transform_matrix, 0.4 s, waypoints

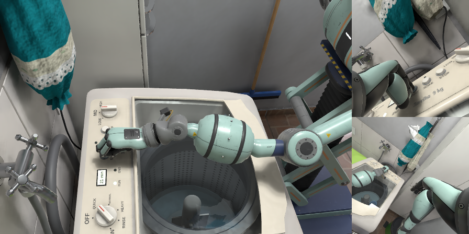R 382 -25 1444, 0 0 -100, 100 0 0, 96, tips 15 -12 123, 21 106 124, 4 106 125, -13 107 122. L 876 253 1014, 57 3 -82, -82 -2 -57, 0, tips 21 -44 80, 17 -49 125, 6 -44 74, -10 -40 66. Camera 756 769 1754, -9 -64 -76, -99 11 2
right matrix: 0.001 1.000 0.000 0.382 1.000 -0.001 -0.002 -0.025 -0.002 0.000 -1.000 1.444; gripper: 0.096; thumb: 0.015 -0.012 0.123; index: 0.021 0.106 0.124; middle: 0.004 0.106 0.125; ring: -0.013 0.107 0.122
left matrix: 0.035 -0.822 0.569 0.876 -0.999 -0.023 0.028 0.253 -0.010 -0.569 -0.822 1.014; gripper: 0.000; thumb: 0.021 -0.044 0.080; index: 0.017 -0.049 0.125; middle: 0.006 -0.044 0.074; ring: -0.010 -0.040 0.066

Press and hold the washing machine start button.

right matrix: 0.001 1.000 0.000 0.383 1.000 -0.001 -0.002 -0.025 -0.002 0.000 -1.000 1.444
left matrix: 0.035 -0.825 0.564 0.876 -0.999 -0.023 0.029 0.254 -0.011 -0.565 -0.825 1.018; index: 0.017 -0.047 0.124; middle: 0.006 -0.044 0.075; ring: -0.010 -0.040 0.067
